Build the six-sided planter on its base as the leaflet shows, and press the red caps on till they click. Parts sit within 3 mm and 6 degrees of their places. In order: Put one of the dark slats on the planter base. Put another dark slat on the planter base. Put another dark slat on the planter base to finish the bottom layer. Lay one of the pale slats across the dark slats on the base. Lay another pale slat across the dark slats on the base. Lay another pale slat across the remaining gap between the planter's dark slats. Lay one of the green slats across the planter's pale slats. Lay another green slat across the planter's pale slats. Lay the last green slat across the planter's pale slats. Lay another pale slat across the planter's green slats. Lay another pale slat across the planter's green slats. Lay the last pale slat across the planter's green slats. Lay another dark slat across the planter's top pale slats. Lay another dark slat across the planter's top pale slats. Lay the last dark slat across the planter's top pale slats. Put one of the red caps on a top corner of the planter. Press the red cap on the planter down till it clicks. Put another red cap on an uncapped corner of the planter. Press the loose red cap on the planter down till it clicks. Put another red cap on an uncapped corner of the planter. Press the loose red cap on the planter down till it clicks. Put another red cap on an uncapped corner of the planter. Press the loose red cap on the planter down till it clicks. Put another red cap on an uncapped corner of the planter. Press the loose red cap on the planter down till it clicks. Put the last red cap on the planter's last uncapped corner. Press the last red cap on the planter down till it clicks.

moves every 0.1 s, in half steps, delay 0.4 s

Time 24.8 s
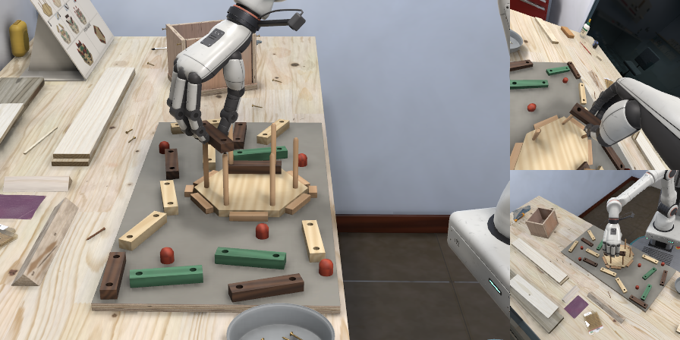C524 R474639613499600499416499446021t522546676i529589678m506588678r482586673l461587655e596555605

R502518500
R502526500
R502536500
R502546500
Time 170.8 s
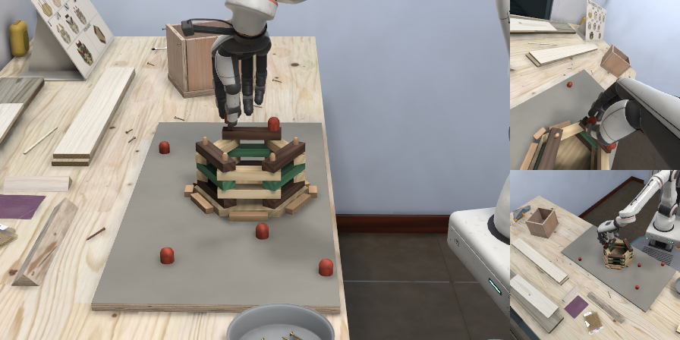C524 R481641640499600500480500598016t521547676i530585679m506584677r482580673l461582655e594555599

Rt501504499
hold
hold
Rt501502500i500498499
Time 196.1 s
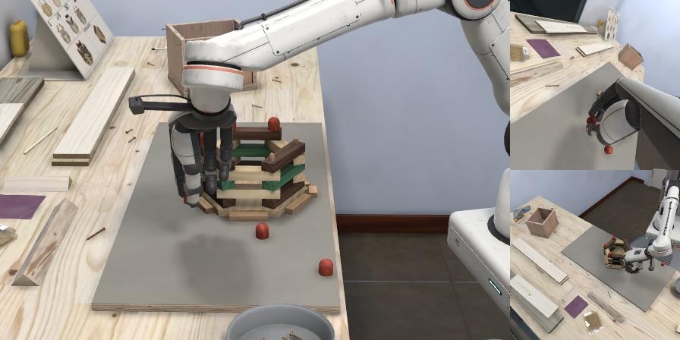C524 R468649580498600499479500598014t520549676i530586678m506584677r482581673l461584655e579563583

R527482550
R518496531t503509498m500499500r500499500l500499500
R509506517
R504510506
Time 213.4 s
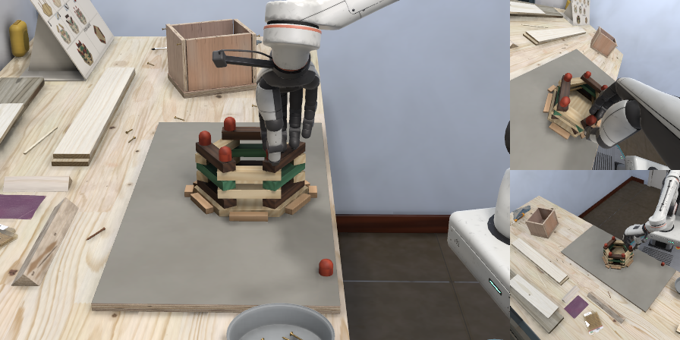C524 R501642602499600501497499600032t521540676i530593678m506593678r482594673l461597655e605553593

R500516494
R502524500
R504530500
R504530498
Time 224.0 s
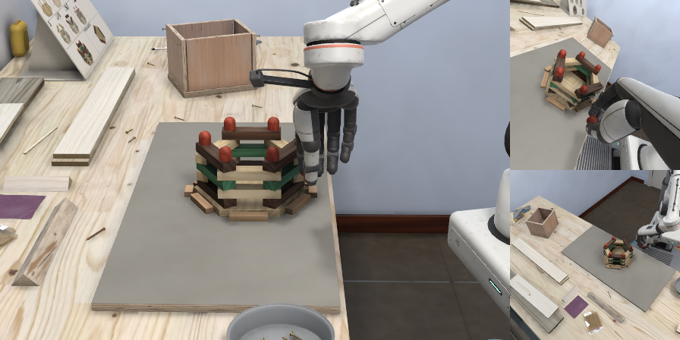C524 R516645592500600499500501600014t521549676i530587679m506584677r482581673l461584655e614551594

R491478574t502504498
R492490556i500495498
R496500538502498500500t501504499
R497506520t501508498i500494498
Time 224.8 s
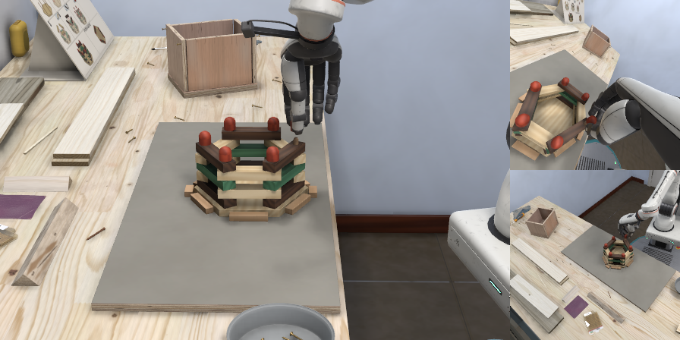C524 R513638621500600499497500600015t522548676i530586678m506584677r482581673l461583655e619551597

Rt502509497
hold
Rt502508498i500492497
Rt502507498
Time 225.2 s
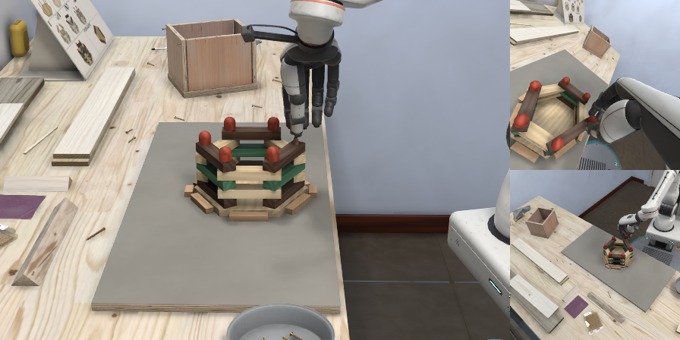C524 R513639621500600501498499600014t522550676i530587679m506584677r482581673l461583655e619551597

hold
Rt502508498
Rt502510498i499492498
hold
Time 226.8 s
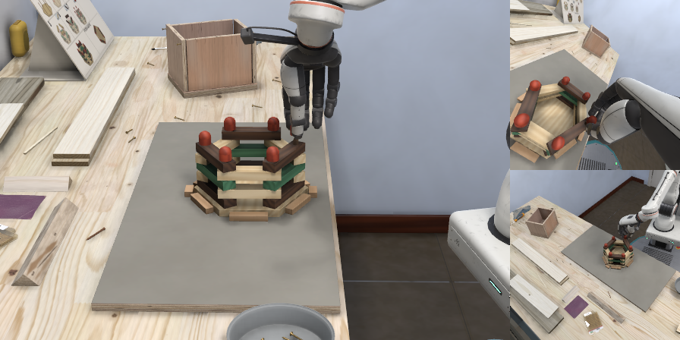C524 R513639620500600501498499600015t521548677i530586678m506584678r482580673l461583655e618551597

R500512500
R500512500
R500510500
R502506500
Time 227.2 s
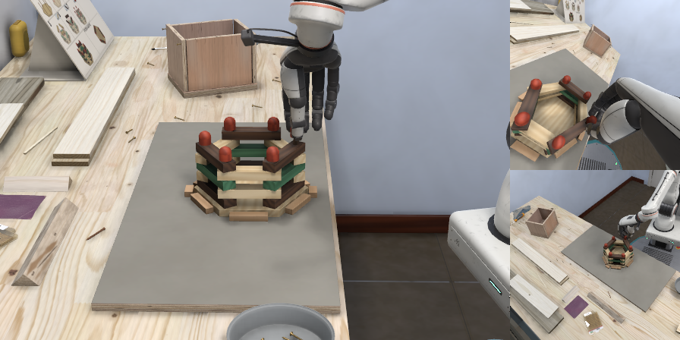C524 R513641620500600500497500600015t522548676i530586678m506583677r482580673l461583655e618551597

R502504500
hold
hold
hold
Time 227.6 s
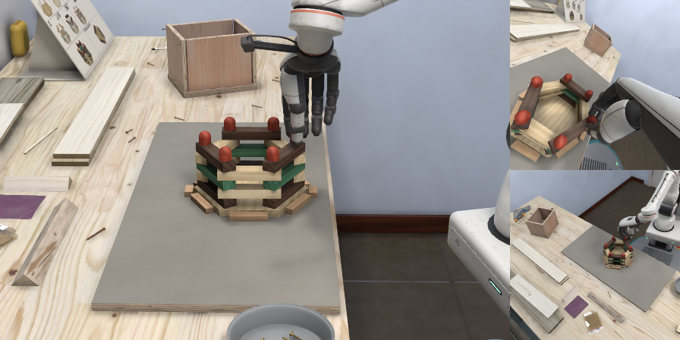C524 R512643620500600500497500600015t522548677i530586678m506583677r482580673l461583655e618551597

Rt501504499i500496499
Rt499500500i500499500
Rt500499500i500501500m500501500r500501500l500501500
Rt500498500i500502500m500502500r500502500l500502500
Rt500498500i500502500m500503500r500503500l500503500
Rt500497500i500503500m500504500r500504500l500503500
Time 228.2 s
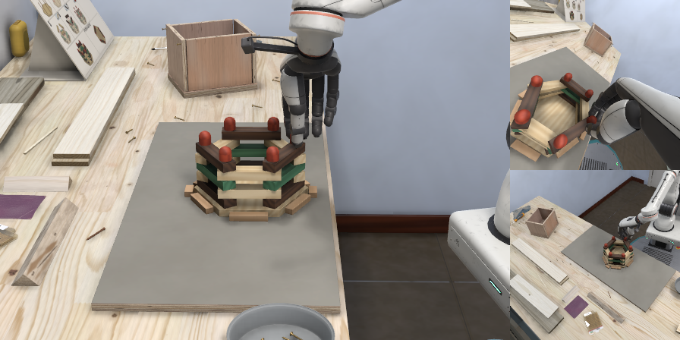C524 R512644620500600500497500600015t522548677i530586678m506583677r482580673l461583655e618551597

R500500500t500494500i500505500m500507501r500511500l500511500
Rr500511500
Rm500504501
Rl500502500
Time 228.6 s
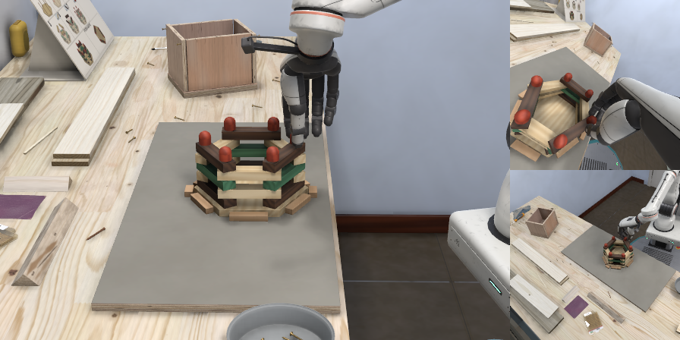C524 R512644620500600500497500600020t521545677i530589678m506586677r482582673l461586655e618551597

Rl500501500
hold
R502498500
R502494500
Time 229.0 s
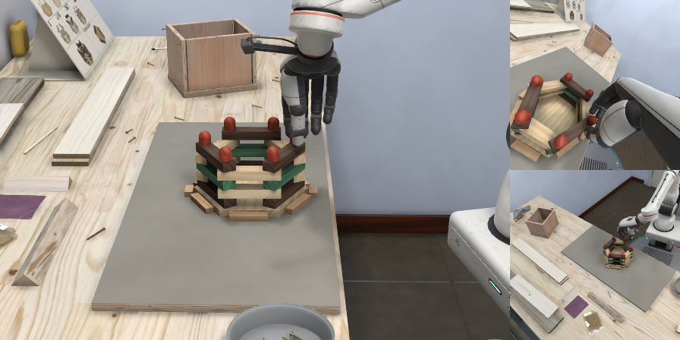C524 R512644620500600500497500600031t521540677i530593678m506593678r482594673l461596655e617551597

R500484500
R498472498
R501472486
R502480466
R502494466
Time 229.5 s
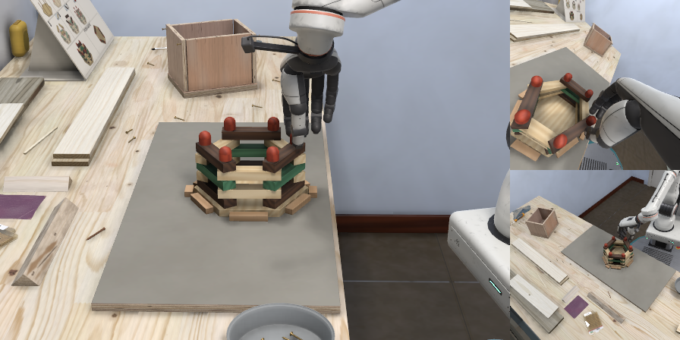C524 R512642620500600500497500600031t521540677i530593678m506593678r482594673l461597655e618551597

R499508484
R500520498
R502528500
R504532498
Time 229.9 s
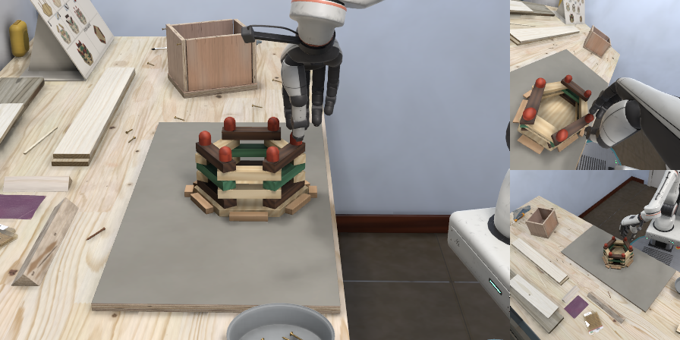C524 R513638614500600500497500600032t521540677i530593678m506593678r482594673l461597655e618551596

R504530498496500498500
R504520496
R504502496i499499500m500502501
R503494508
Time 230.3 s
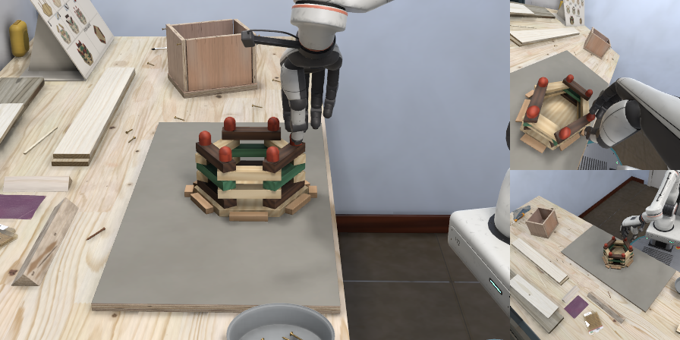C524 R512639615498600502497498600031t521540677i530593678m506592677r482594673l461597655e618551596

R502496526
R500506532
R500522526
R501528516
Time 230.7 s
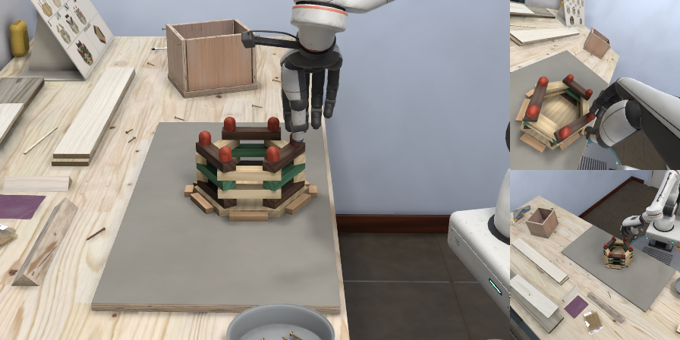C524 R512639615499600501497499600032t521540677i530593678m506593678r482594673l461597655e618551596

R502522506
R502512500
hold
hold
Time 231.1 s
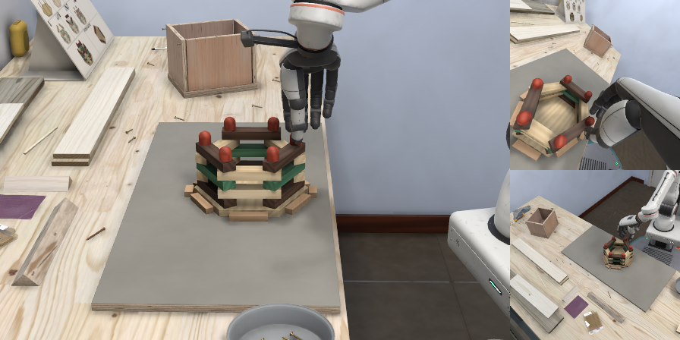C524 R512643620500600500497500600032t521540677i529593678m506594678r482594673l461597655e618551597

hold
R500500500t500506500i500495500m500494500r500494500l500495500
R500502500t500510500i500490500m500489500r500489500l500490500
Rt501505499i500498500m500499500r500494500l500494500
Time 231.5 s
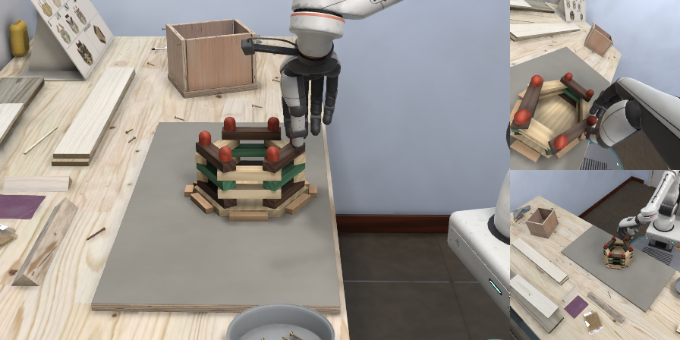C524 R512644620500600500497500600031t521540677i529592678m506594678r482594673l461596655e617551597

Rt502510497i500498499m500501499r500498500
R500498502t502511496i500497498m500502499
Rt503512496i500495498m500498499
Rt503513496i500494498m500498499
R500496502t504514496i500493498
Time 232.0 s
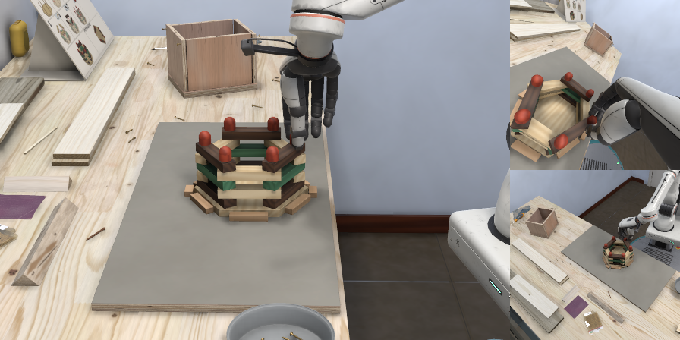C524 R512645620500600500497500600020t520546676i529588678m506589678r482586673l461589655e617551597

R500492502
R500488502
hold
R500492502t504514496i499491497m500497499l500499500
Rt503513496r500498500l500497500
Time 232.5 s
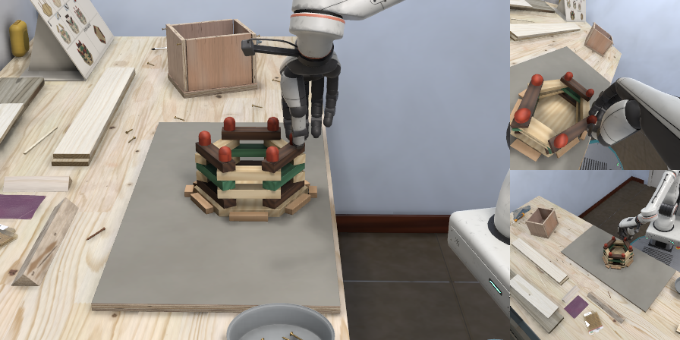C524 R512644620500600500497500600017t519549675i530588678m506587676r482586673l461589655e617551597

Ri499491497m500498500
Ri499490497r500498500
Rt502513496
Rt502510497i499493498
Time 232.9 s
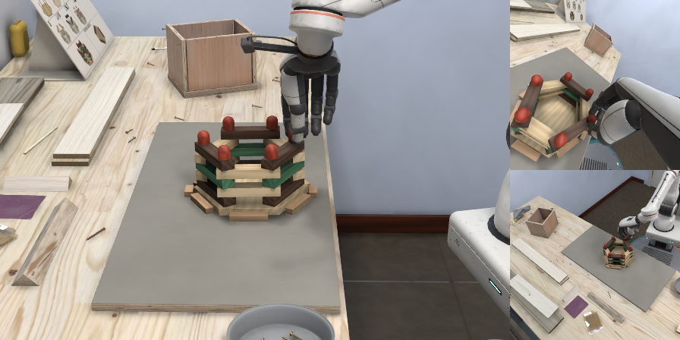C524 R512643620500600500497500600014t520551675i530588678m506585676r482586673l461588655e618551597

R502502502t501503499i500498499
R502506502t501500500i500501500m500501500r500501500l500501500
Rt501499500m500502500r500502500l500502500
Rt501499500i500502500m500503500r500503500l500503500
R500500502t501499499i500503500m500503500r500503500l500503500
Rt501495500i500506500m500506500r500507500l500507500
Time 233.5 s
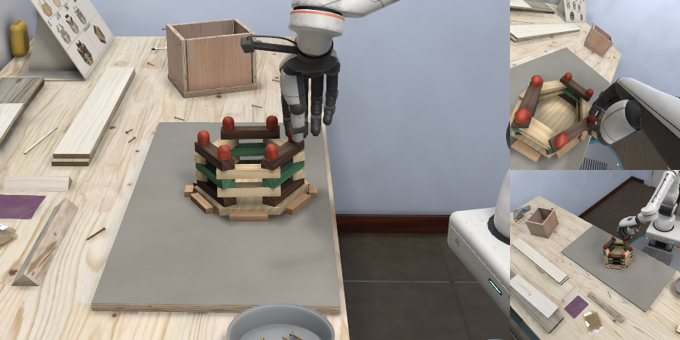C524 R512644620500600500497500600015t519549675i530588678m506584676r482584673l461586655e617551597

Rt502486500i500511500m500512501r500515500l501513500
R502494500t502480501i500515500m500517501r500516500l500516501
R502478500t501480501i500517500m500518501r500517500l500519500
R502460500t500483501i500517501m500517501r500515500l500518500
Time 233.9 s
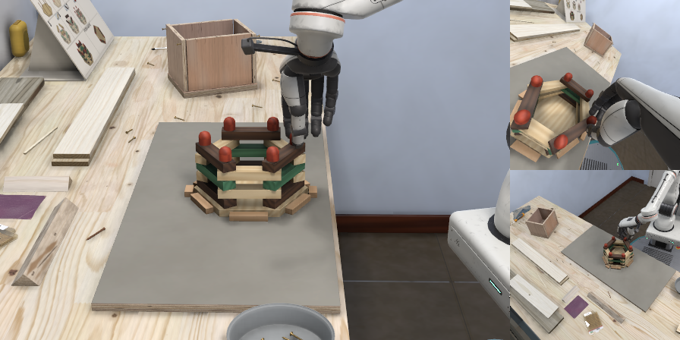C524 R512644620500600500497500600022t520546675i530591678m506588676r482587673l461590655e617551597

R506436498i500510500r500513500
R510418495i500504500m500506500
R519410491t500498500
R525416488
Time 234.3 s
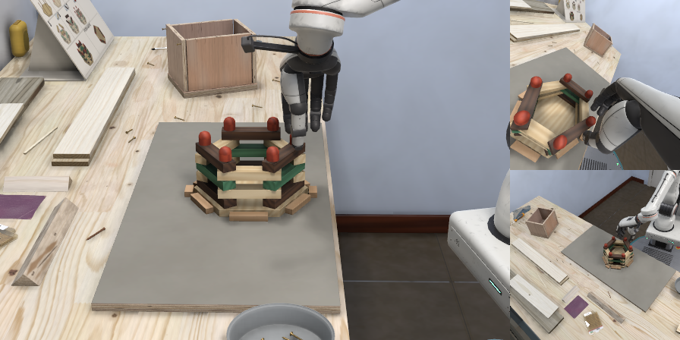C524 R512641620499600500497500600064t521524676i530610678m506609677r482608673l461612655e619551597

R531430486
R531450484
R525468486
R519482491
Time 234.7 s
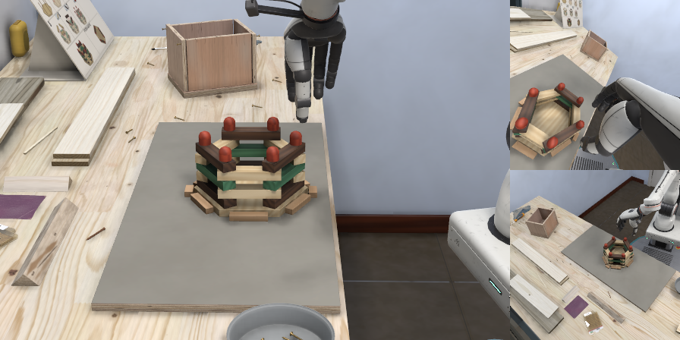C524 R515623619499600500497500600079t521516677i530617678m506617678r482618673l461620655e625551597

R510494497
R504498498
hold
hold
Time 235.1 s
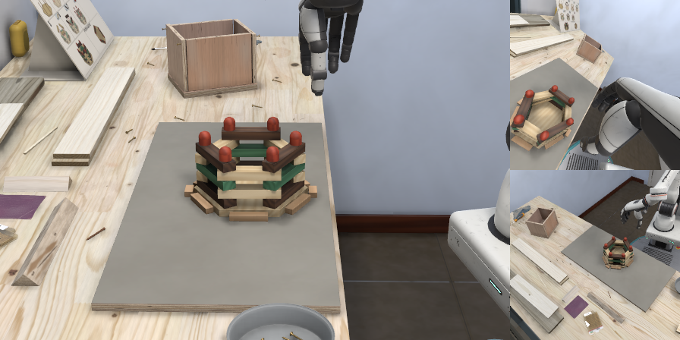C524 R521613616499600500497500600080t521516677i530617678m506617678r482618673l461620655e631551598

hold
hold
hold
hold
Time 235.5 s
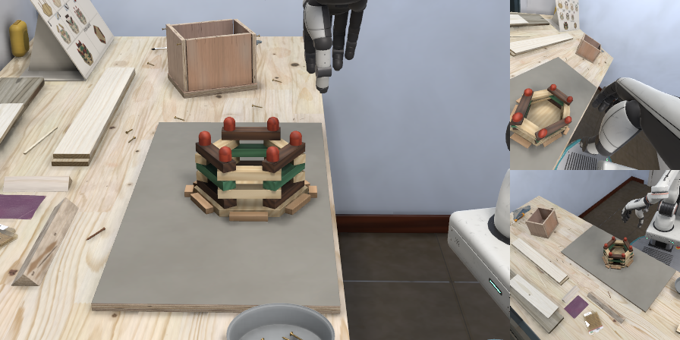C524 R522613615499600500497500600080t521516677i530617678m506617678r482618673l461620655e631551598

hold
hold
hold
hold
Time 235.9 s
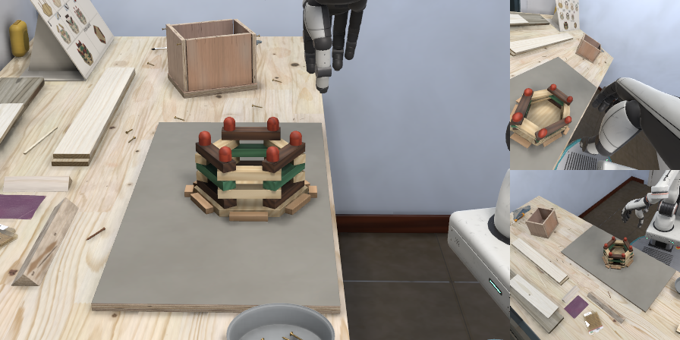C524 R522613615500600500497500600080t521516677i530617678m506617678r482618673l461620655e631551598

hold
hold
hold
hold
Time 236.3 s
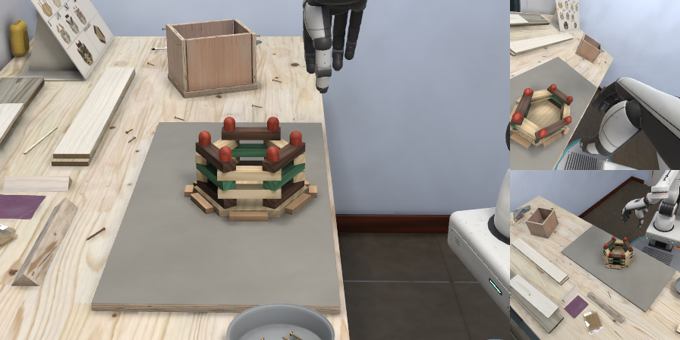C524 R522613615500600500497500600080t521516677i530617678m506617678r482618673l461620655e631551598

done
